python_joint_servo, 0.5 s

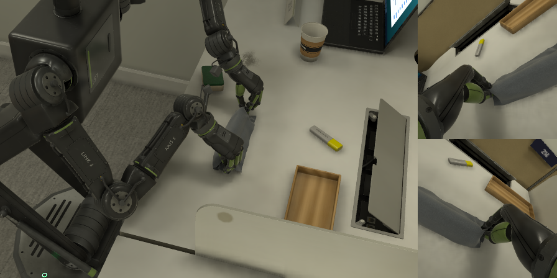R joints 37 13 -55 111 9 -97 60, 455 3 786, 2 9 -100, 100 0 2, 0, tips 15 38 125, 23 49 125, 4 47 125, -13 47 122, -28 49 109. L joints 91 62 -116 123 36 -54 86, 452 230 786, 1 -9 -100, -100 -1 -1, 0, tips 15 -39 126, 23 -50 126, 4 -48 126, -13 -47 121, -28 -49 109. Torso joints 337. Base. Camera 665 -1166 2020, -16 70 -70, 96 27 5
right.servo_j([0.649, 0.223, -0.959, 1.943, 0.151, -1.687, 1.049])
right.gripper.move(0.000)
right.move_thumb(0.015, 0.038, 0.125)
right.move_index(0.023, 0.049, 0.125)
right.move_middle(0.004, 0.047, 0.125)
right.move_ring(-0.013, 0.047, 0.122)
right.move_little(-0.028, 0.049, 0.109)
left.servo_j([1.594, 1.086, -2.032, 2.145, 0.628, -0.935, 1.496])
left.gripper.move(0.000)
left.move_thumb(0.015, -0.039, 0.126)
left.move_index(0.023, -0.050, 0.126)
left.move_middle(0.004, -0.048, 0.126)
left.move_ring(-0.013, -0.047, 0.121)
left.move_little(-0.028, -0.049, 0.109)
torso.move(0.337)
base.move(0.000, 0.000, 0.000)

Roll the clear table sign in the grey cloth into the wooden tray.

right.servo_j([0.776, 0.226, -0.953, 1.979, 0.256, -1.800, 1.076])
right.move_thumb(0.017, 0.056, 0.119)
right.move_index(0.020, 0.040, 0.122)
right.move_middle(0.005, 0.042, 0.123)
right.move_little(-0.028, 0.050, 0.109)
left.servo_j([1.730, 1.094, -2.022, 2.181, 0.779, -0.980, 1.431])
left.move_thumb(0.017, -0.059, 0.118)
left.move_index(0.020, -0.040, 0.122)
left.move_middle(0.005, -0.044, 0.124)
left.move_ring(-0.013, -0.047, 0.122)
torso.move(0.339)
